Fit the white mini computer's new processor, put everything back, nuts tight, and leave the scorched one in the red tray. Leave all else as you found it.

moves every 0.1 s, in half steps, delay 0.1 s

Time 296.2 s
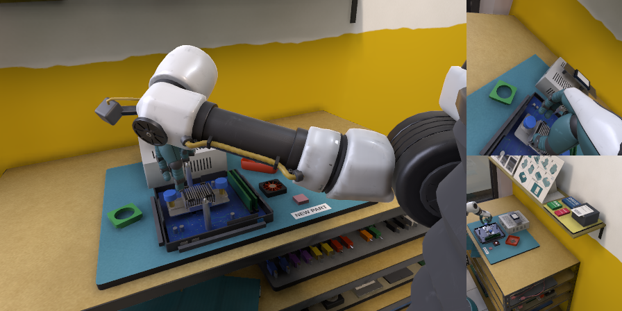C525 R468568367500600500451500587035t514522624i524571625m507572625r490540566l479539559e551539312

R542492513500462500500
R544494512500462500500
R542494513500464500500
R542496513500464500500
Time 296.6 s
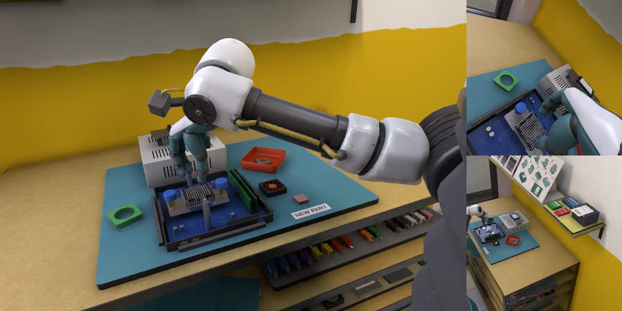C525 R477567370500600500430500572035t514522624i524571625m507572625r490540566l479539560e564541321

R540496514500462500500
R542494513500462500500
R539494512498464501500
R526496506498476501500
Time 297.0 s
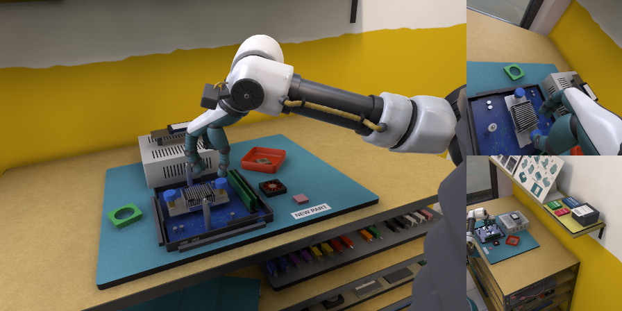C525 R485567373500600501414500552035t514522625i524571625m507572625r490540566l479539560e579537334

hold
R501498497500498500500
hold
hold
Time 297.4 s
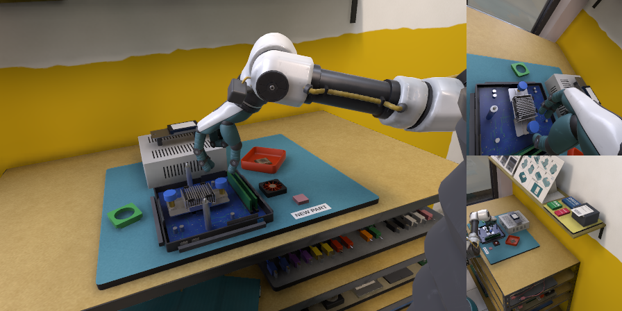C525 R489567374500600500409500542035t514522624i524571625m507572625r490540566l479539560e586533341

hold
hold
R498498501
R496500500
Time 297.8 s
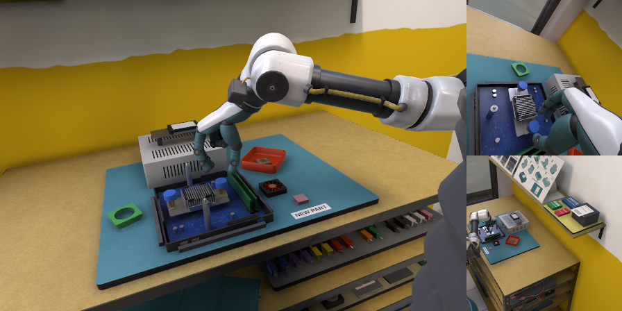C525 R489567374500600500409500542035t514522624i524571625m507572625r490540566l479539560e587533342

hold
hold
hold
R499510498t501502500i500498500m500498500
R500522500t501506499
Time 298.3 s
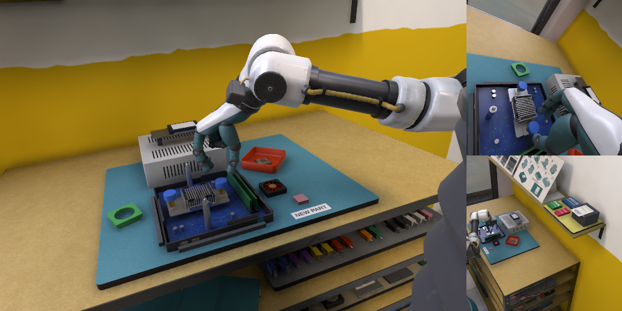C525 R488567374500600500409500542035t514522625i524571625m507572625r490540566l479539560e586533341

R502532499t500501500i500499500m499500500
R501530497t501507499i500497499m499497499l500500499
R498526497t500499500i500499500m500499500l501500500
R499520498l501500500
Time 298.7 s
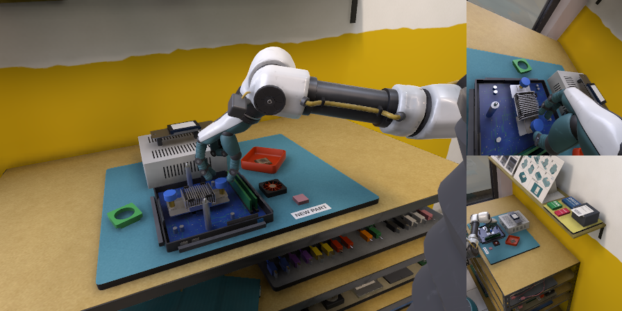C525 R489573374500600500409500542029t515526624i524569625m506570625r490540566l479539559e586535339

R499510498l500500501
Ri500503501
Ri501505501
hold
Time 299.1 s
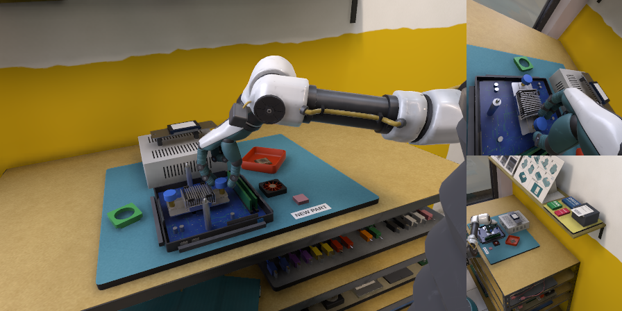C525 R489575374499600500409499542028t515525624i523566625m506569625r490540566l479539560e586535338

Ri501506501
Rt500504500i501498501m500495500
hold
Rt500504500i501497500m500495500
Rt500499500i500495500m500495500
Rm500495500
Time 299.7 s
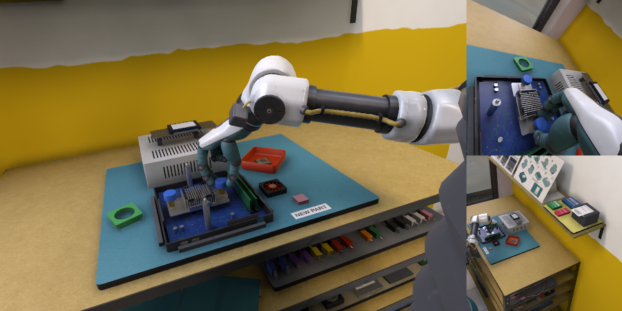C525 R488575374499600500409499542022t515527624i524564625m506564625r490540566l479539560e586535338

Ri500496500m500495500
R501504497t501508499i499498499m500497499l500500499
Rt502522494i499492497m499492496r500500498l500500497
Rt504534487i498486494m499486492r500500497l501500497
